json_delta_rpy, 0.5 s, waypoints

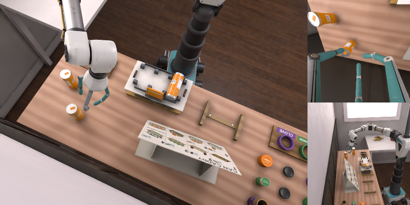R 630 -430 187, 26 -26 -93, 62 78 -5, 53, tips 0 -59 200, 17 10 200, -17 10 199. Base. Camera 871 -183 991, -35 1 -94, -18 98 7

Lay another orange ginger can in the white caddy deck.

{"arm": {"position": {"x": 38.2, "y": -75.0, "z": -24.7}, "rotation": {"roll": 3.4, "pitch": -0.6, "yaw": -20.0}, "thumb": {"thumb_x": 0.0, "thumb_y": -0.9, "thumb_z": 0.4}, "index": {"index_x": 0.0, "index_y": -0.1, "index_z": 0.1}, "middle": {"middle_x": 0.4, "middle_y": 0.4, "middle_z": -0.9}}}
